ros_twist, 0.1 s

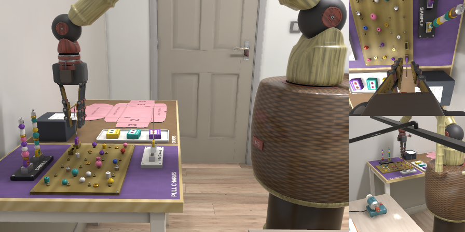R 757 -154 92, -1 0 -100, 98 -21 -1, 23. Base. Camera 661 808 368, -22 -94 -27, -97 22 1

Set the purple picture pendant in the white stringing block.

twist: {linear: {x: -0.005, y: -0.006, z: -0.129}, angular: {x: 0.00, y: 0.00, z: 0.00}}
gripper: {position: 0.023}
cmd_vel: {linear: {x: 0.000, y: 0.000}, angular: {z: 0.00}}
